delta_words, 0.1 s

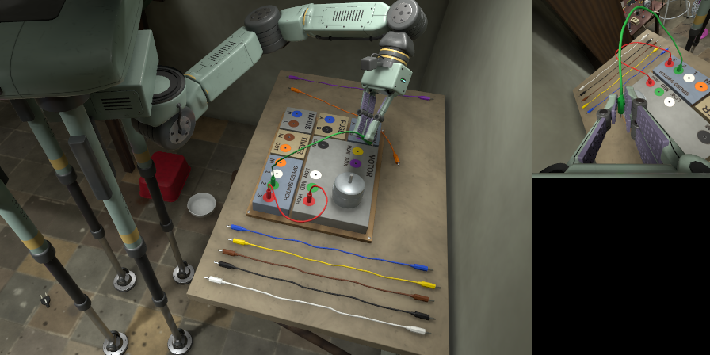R 215 613 661, -32 70 -64, -62 35 70, 11. Base. Camera 845, 0 76 65, 100 0 0

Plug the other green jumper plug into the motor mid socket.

R left 39 down 12 away 29 tipnear 5 ccw 9 tipleft 11 close 11 B500500500
